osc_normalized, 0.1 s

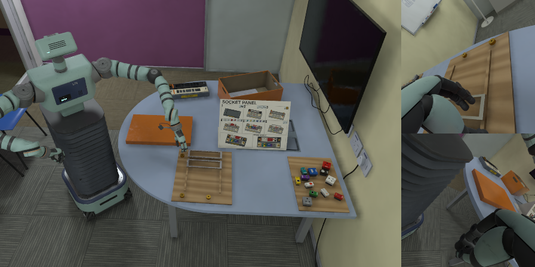R 379 -219 132, 0 0 -100, -17 99 0, 0, tips 13 35 104, 20 41 105, 5 41 105. L 661 370 103, 0 0 -100, -100 -1 0, 39, tips 13 -13 105, 20 -65 105, 5 -65 106. Base. Camera 1734 -341 1419, -57 46 -68, 61 79 2

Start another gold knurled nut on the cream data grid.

[0.000, 0.000, 0.000, 0.000, 0.000, 0.000, 1.00, 0.000, 0.000, 0.000, 0.000, 0.000, 0.000, 0.000, 0.000, 0.000, -0.006, 0.008, -0.025, 0.000, 0.000, 0.000, 0.03, 0.000, 0.000, 0.000, 0.000, 0.000, 0.000, 0.000, 0.000, 0.000, 0.000, 0.000, 0.000]
